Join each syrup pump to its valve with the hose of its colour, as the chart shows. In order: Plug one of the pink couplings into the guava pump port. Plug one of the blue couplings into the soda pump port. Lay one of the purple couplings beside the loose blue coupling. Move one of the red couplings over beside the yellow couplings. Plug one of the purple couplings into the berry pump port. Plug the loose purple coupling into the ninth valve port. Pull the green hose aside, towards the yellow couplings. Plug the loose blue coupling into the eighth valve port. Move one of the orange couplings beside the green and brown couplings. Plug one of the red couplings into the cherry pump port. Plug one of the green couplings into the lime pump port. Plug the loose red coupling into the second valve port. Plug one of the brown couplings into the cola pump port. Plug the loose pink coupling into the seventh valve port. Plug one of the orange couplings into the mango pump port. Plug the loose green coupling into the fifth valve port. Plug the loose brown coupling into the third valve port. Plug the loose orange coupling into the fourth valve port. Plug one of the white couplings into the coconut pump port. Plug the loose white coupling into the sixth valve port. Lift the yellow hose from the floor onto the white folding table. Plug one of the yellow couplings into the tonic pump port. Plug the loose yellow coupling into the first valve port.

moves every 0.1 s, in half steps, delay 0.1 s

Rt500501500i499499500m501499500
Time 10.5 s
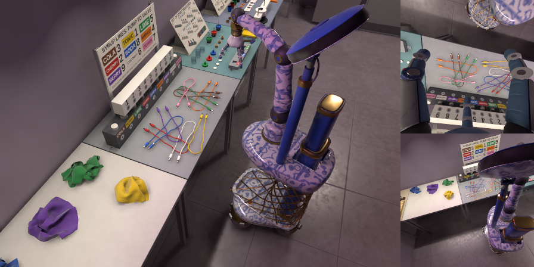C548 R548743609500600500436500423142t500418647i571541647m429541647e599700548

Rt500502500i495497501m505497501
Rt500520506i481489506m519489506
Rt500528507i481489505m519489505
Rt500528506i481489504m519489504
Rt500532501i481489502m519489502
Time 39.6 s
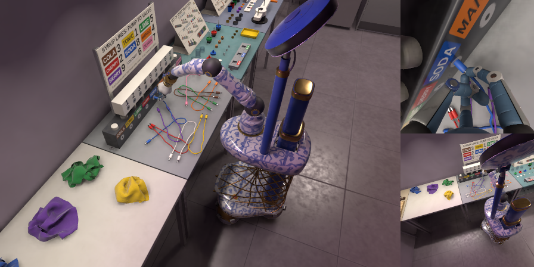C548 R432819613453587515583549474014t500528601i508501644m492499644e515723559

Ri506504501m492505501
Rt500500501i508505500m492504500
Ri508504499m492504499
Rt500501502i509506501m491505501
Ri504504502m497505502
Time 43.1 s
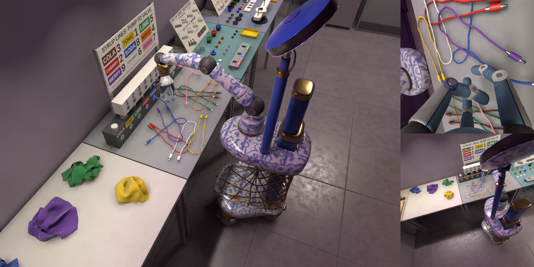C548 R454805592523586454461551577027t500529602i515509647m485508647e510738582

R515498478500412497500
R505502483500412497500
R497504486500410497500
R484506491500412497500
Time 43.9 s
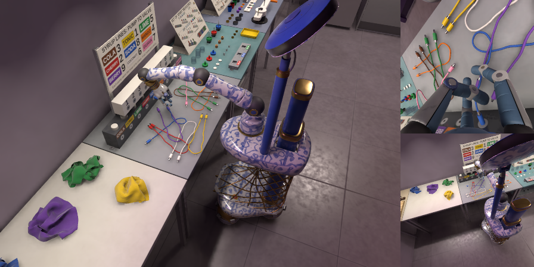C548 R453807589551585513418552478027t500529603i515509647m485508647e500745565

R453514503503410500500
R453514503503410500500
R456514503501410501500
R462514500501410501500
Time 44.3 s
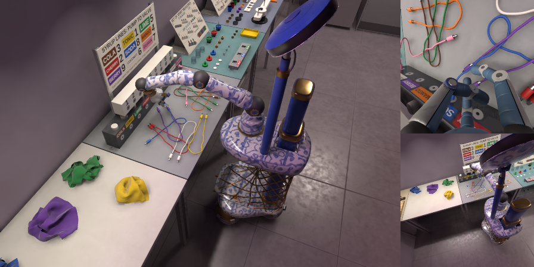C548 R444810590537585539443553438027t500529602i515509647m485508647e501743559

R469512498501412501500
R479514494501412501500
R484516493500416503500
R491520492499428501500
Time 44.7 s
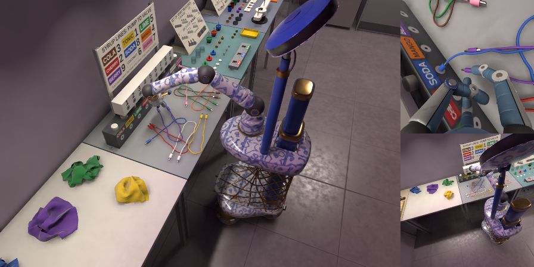C548 R437813591507584554492554416026t500529603i515509647m485508647e509731557

R494524495499440501500
R497530497499456501500
R497532500499470501500
R497534503499484501500
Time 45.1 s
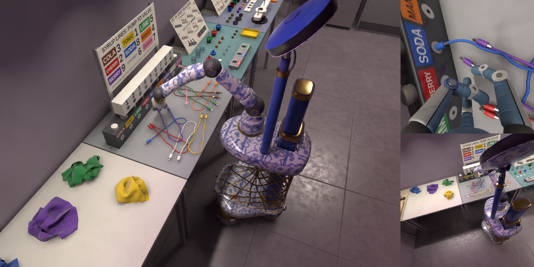C548 R434818590483584552528554421027t500529602i515509647m485508647e515724559

R499530504
R499522504
R499514501
hold
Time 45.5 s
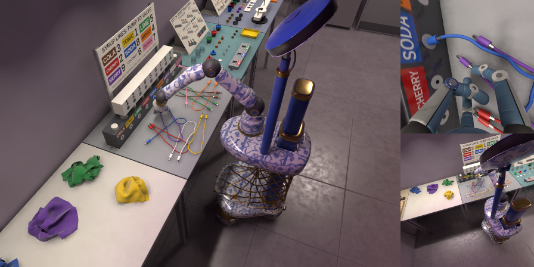C548 R433824590479584550534554423026t500529603i515509647m485508647e514725559

hold
hold
R500504506
R499510510
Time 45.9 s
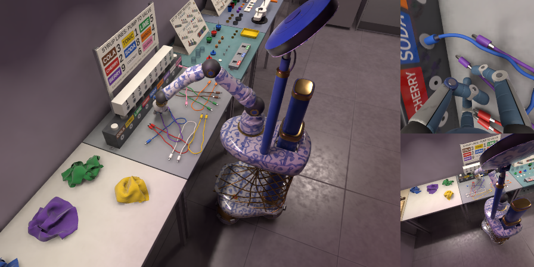C548 R433825591478584550533554423027t500529602i515509647m485508647e514725559

R499516513
R498520514
R498522511
R499520507
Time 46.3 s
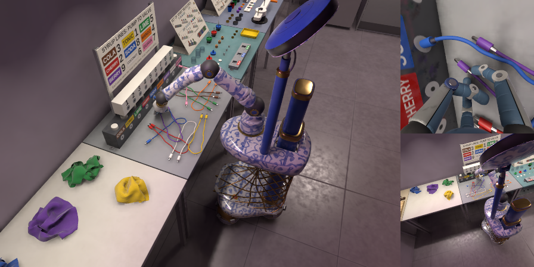C548 R433829594479584550533554423027t500529602i515509647m485508647e512728560

R500516503
R500510503
Rm500502500
R499504501500502500500i500503501m499504501
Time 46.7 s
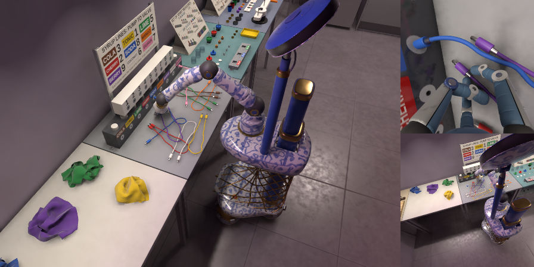C548 R433831594478584550533554423025t500529603i515507646m486507646e511729560

Ri501504502m499506502
Ri501506503m498507503
Ri491498500m509498500
Ri486495495m514495495
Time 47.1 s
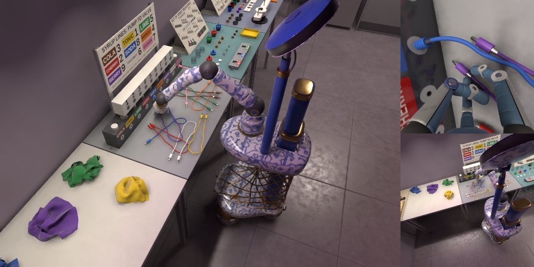C548 R433831594479584550532555423025t500529602i514508647m486508646e511729560

hold
Ri492500497m508499496
Rm508501497
Ri493502498
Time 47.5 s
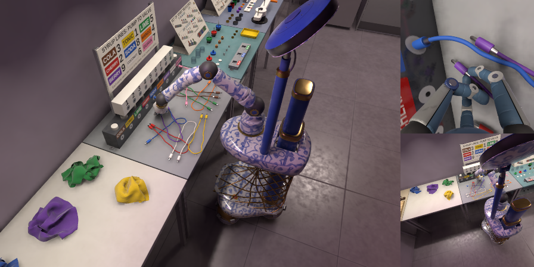C548 R433831594479584550533554423018t500529603i510504646m490504646e511729560

hold
hold
hold
Rt500499498i494502498
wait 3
R501492501
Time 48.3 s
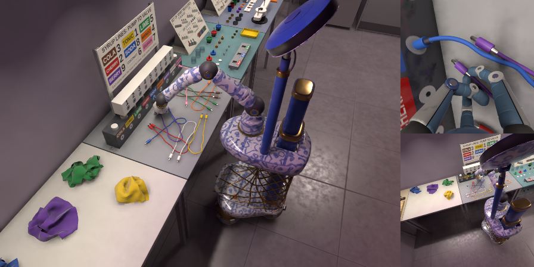C548 R433831594479584550533554423017t500528601i510505646m490505646e511729560

R501482499500498500500
R500466492500496500500t500501501
R498458482500492500500t500501502i491498497
R496454461500482500500i489497496
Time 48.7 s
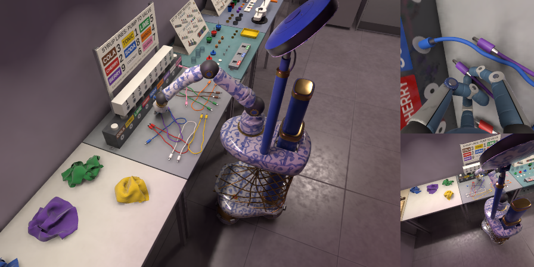C548 R433828593478584550534554423019t500528601i511506647m491506646e512727560

R494456439500470500500
R491464413500458500500t500499498
R489476394500450500500m509499496
R487488379500444500500
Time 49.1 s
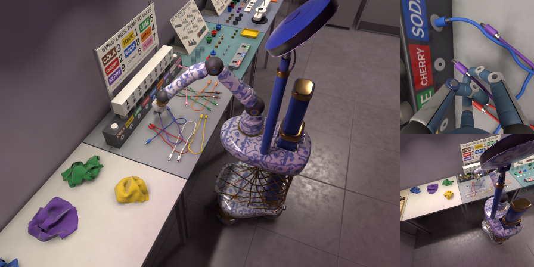C548 R431818578466584543552555434018t500528601i510505647m490506646e520719557

R487496370500438500500
R487498367499436499500
R487500367499438499500
R486502375497440500500
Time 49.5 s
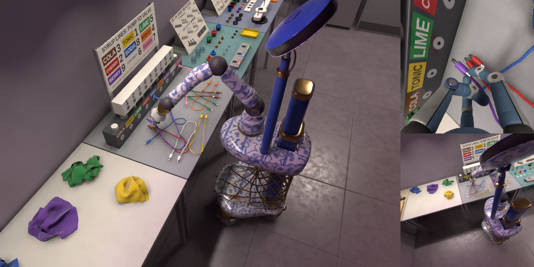C548 R428817554453584527573555459018t500528600i509505647m490505646e522718554

R487506382497442500500
R489514400499452501500
R492522421499460501500
R494530442497472500500
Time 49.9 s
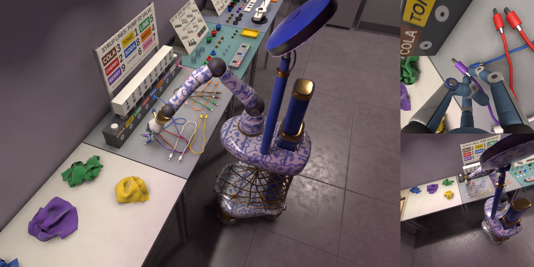C548 R425818529446584507583555491018t500527601i509505647m490505646e520720552

R496534466499482499500
R499538483
R500534494499496501500
R500528500
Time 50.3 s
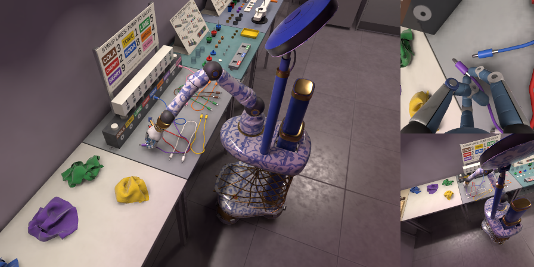C548 R424825520446584499584554503018t500528600i509505647m490505646e515724551

R500518503
R500512503
R500506500
hold
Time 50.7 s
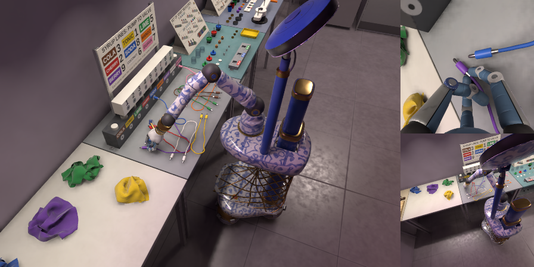C548 R423830520445584498584555503018t500528600i509505647m490505646e514725549

hold
R501500501
hold
Rt500500499i495499497m505500497
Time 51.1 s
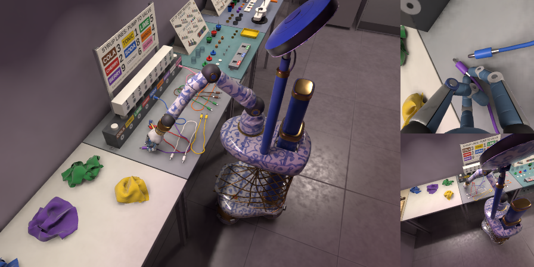C548 R423830520445584498584555503018t500527600i509505647m490505646e513725549

Ri508505500m492505500
Rt500501500i508505499m492505499
Rt500500501i508504499m492505499
Rt500500502i504502500m497502500
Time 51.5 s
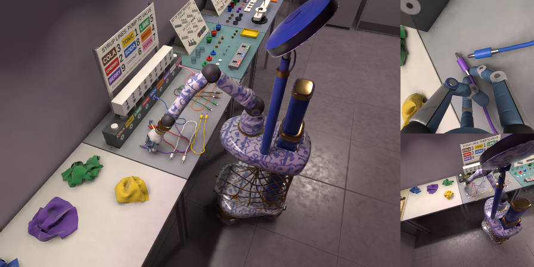C548 R424830520445584498584555503025t500528600i514508646m485508646e513725549

Rt500500502i500500501m501499501
Ri498499501m503499501
Ri496498502m505498502
Ri495498502m503499501
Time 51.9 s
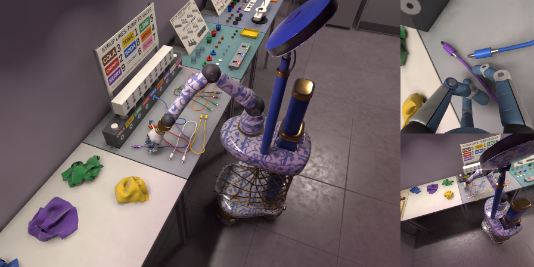C548 R424830520445584498584555503028t500528602i516509646m483509646e514725549

Ri495498501
Rm501500499
Ri499501499m500501499
Ri503503498m499501499
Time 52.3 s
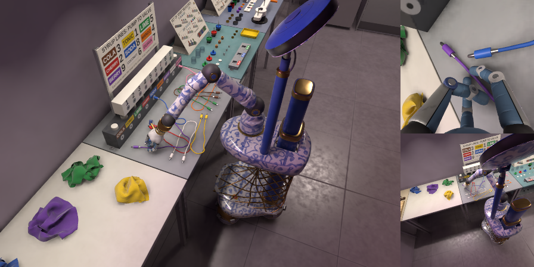C548 R424830520445584498584555503022t500528602i511506648m486508647e514725549

Ri507506499
Ri504502499m499500500
Ri502500500
Ri501499502
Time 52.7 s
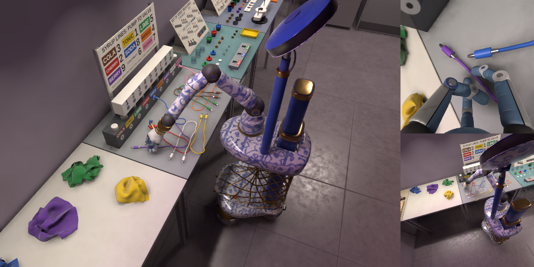C548 R424830520445584498584555503026t500528602i515510646m485509646e513725549

Ri500499501
R500494500
R500486500i499500501
R501472501i499500500
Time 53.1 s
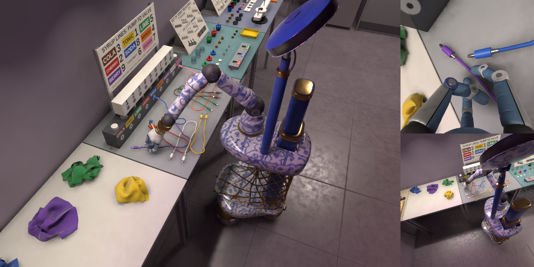C548 R424830520445584498584555503026t500528602i515508647m485508646e514725549

R502458504500502500500
R506448517500508500500i500500499
R511446532500516500500
R520450552500524500500
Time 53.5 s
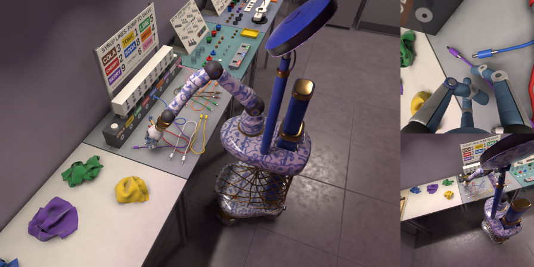C548 R424822521445584499584555501025t500528602i514508647m485508646e517722552

R527460574501532499500
R534476592501542499500
R541492603500548500500
R537508598500544500500
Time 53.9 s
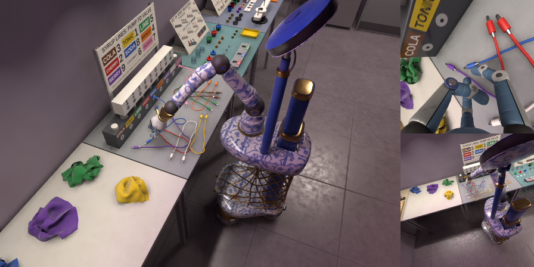C548 R430814536447584512582555482026t500528602i515508646m485508646e525715554

R529520587501538499500
R519528564501530499500
R513534545501522499500
R505534527
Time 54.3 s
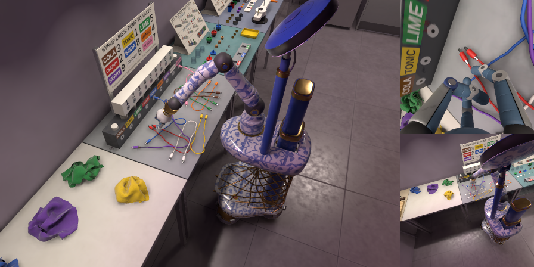C548 R437818555452584526573555459026t500528602i515508646m485508646e527714553

R499532513
R496524504
R497516500
hold
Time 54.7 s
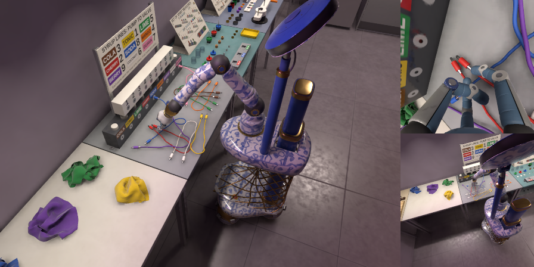C548 R437824558453584528572554457026t500528602i515508646m485508646e524716553

R500502500
hold
R500500500500502500500
hold
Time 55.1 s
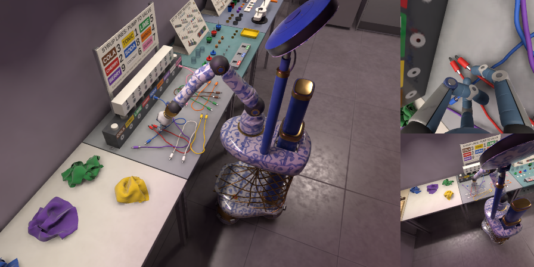C548 R436825558453584528572554457026t500528602i515508646m485508646e523716553

hold
R497502503
R495506506
R490512507500502500500
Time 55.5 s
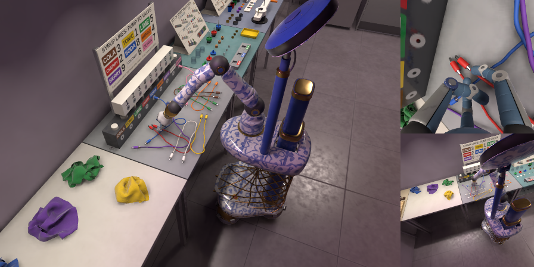C548 R436825558454584528572554457026t500528602i515508646m485508646e523716553

R486516509
R488520508500502500500
R493520504
R496516502
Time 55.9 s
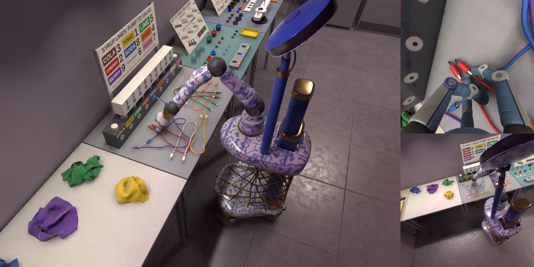C548 R434829560454584529571554456026t500528602i515508646m485508646e520719553

R499510501
hold
Ri501501501m500501501
Ri501502502m500502502
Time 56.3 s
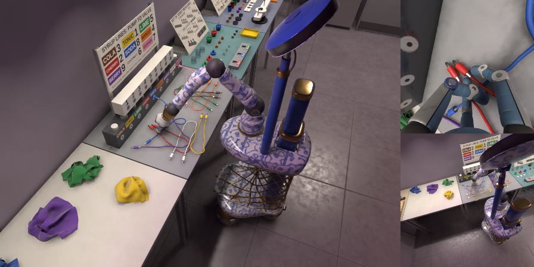C548 R434831560454584529571554456025t500528602i514508646m485508646e519720552

Ri502503502m500503502
Ri502504502m500504502
Rm500505502
Ri487494496m513495496
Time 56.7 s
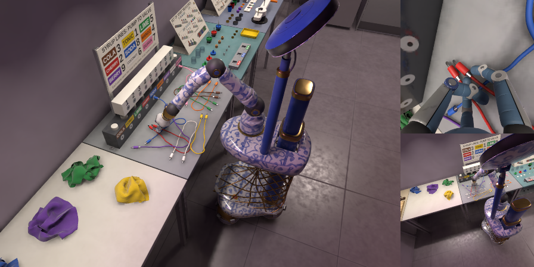C548 R434830560454584529571554456025t500528602i515508647m486508647e519720552

Ri486493494m515493493
hold
Ri490497495m511498494
Ri490499496m511500495
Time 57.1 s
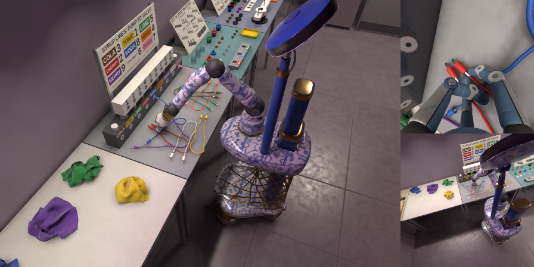C548 R433831560454584529571554456017t500528602i510504646m490504645e519720552

R500500500i490500496
hold
Ri490499496
hold
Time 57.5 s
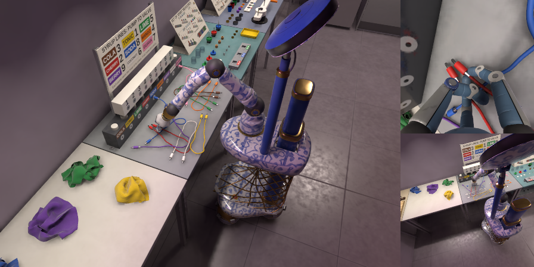C548 R433831560454584529571554456017t500528602i510504646m490504645e518720552

hold
hold
R500490500
R503480500500502500500
R510468504500508500500
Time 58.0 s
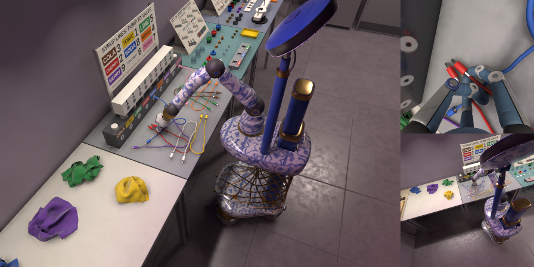C548 R433830560454584529571554456017t500528602i510504646m490504645e519720552

R520460508500516500500
R537456513500530500500
R556458519500544500500
R577466526500560500500
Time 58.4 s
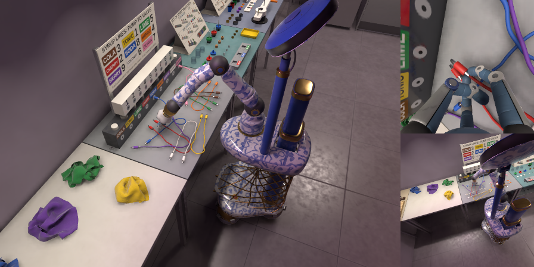C548 R438823562458584534565554447017t500528602i510504646m490504645e524716552

R593476532500574500500
R605486537501582499500
R609494539501586499500
R607498537501586499500
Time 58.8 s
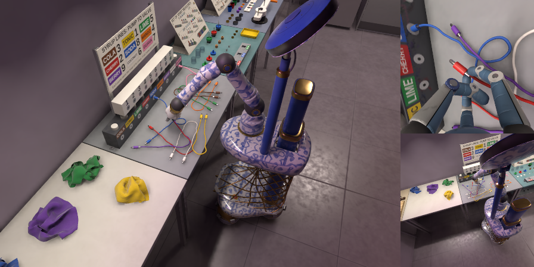C548 R457817568478584550532554422017t500528602i510504646m490504645e531711550

R605504534500584497500
R590514532500572497500
R573522527500558497500
R553530519500544497500
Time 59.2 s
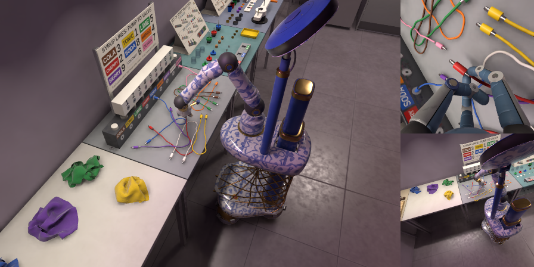C548 R481819576511584553481554418017t500528602i510504646m490504645e533710550

R536534511500530497500
R519536506501516499500
R506534503
R501528501
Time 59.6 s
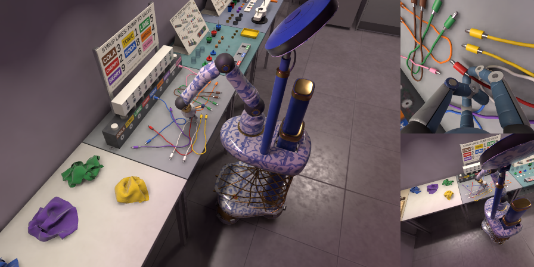C548 R487825578521584550467554423017t500528602i510504646m490504645e529712551

R500520500
R500512500
R500506500
hold
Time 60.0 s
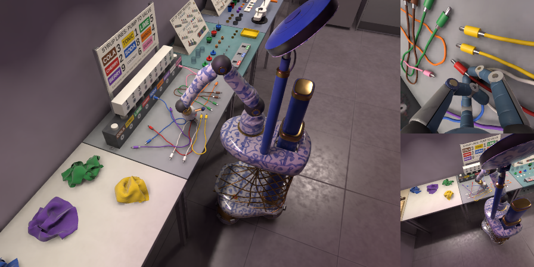C548 R488830578521584550466555423017t500528602i510504646m490504645e526715551

hold
hold
Ri508504500m492504499
Ri508504499
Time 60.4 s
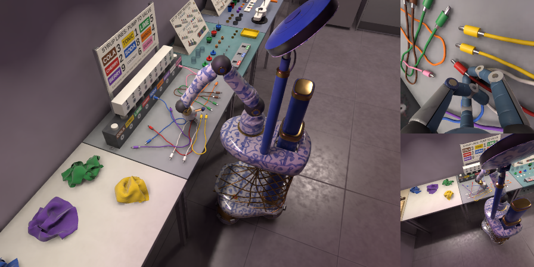C548 R488830578521584550466555423019t500528602i511505646m489505645e526715551

Ri508504499m492505499
Ri504503500m495504501
Rt500500498i499501501m500501501
Rm502500502
Ri497500501
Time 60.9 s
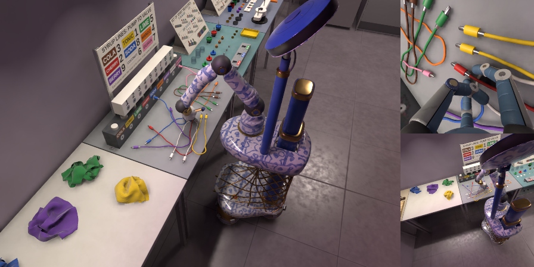C548 R488830578521584550466555423030t500528602i518509645m482510645e526715551

Ri498500501
hold
Rt500500501m501500500
hold
Rt500500502
R500498500
R500492500
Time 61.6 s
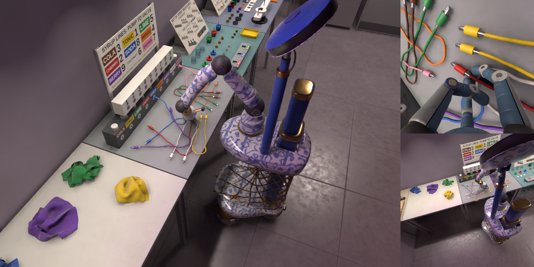C548 R488830578521584550466555423026t500528601i515509647m485509646e526715551

R500480500
R500466500500502500500
R497456497500506500500
R490448493500516500500
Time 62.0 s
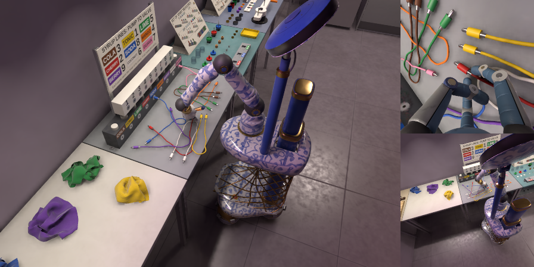C548 R488826578521584550466554423026t500528602i515509647m485509646e528713551

R483446486499530499500
R472454480499546499500
R464464474501560499500
R455478469501574499500
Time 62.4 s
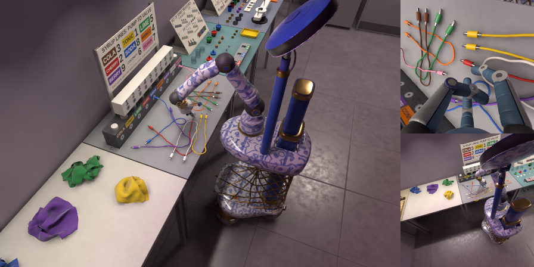C548 R484815575531584544451554431026t500528602i515509647m485509646e529712551

R452488464500584500500
R451496462500588500500
R449498461499590499500
R448502462499590499500
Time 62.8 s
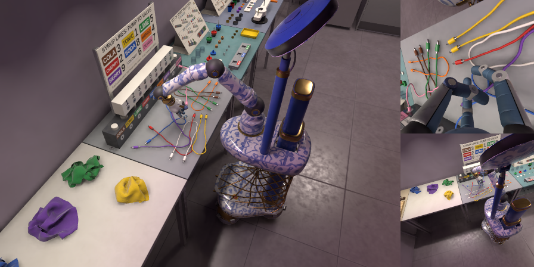C548 R475812567550584521422554469026t500528602i515509647m485509646e517722553

R449502464500590500500
R451502462500590500500
R449502461500590500500
R449502461500590500500
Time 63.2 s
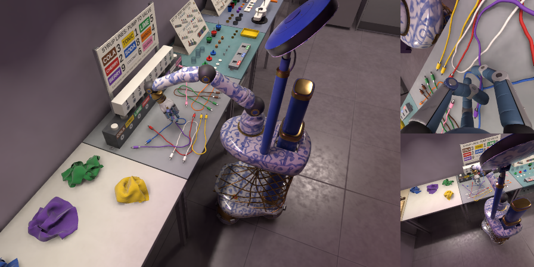C548 R464811558553584486419554522026t500528602i515509647m485509646e508732557

R449502461499590501500
R451502462499592501500
R451502462499592501500e517476497
R449502461499592501500
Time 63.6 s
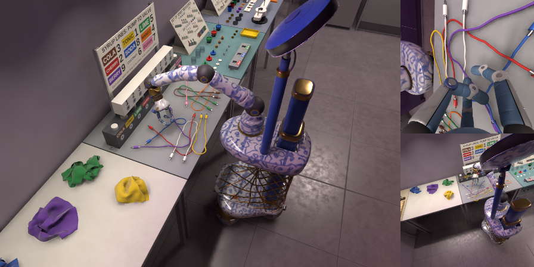C548 R453812549535584458448555566026t500528602i515509647m485509646e507733560

R450500459499590501500
R452500461501592501500
R450500459501592501500
R450500459501592501500
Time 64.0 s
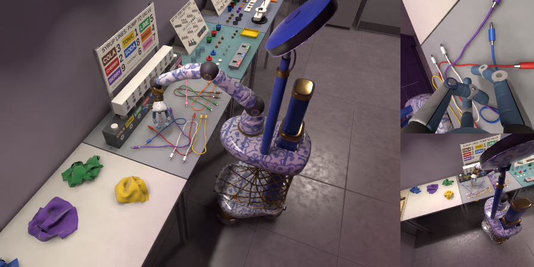C548 R442812540502584445498555584026t500528602i515509647m485509646e513726556

R451502462501590501500
R451502462501592501500
R450504459501590501500
R452508461501588501500
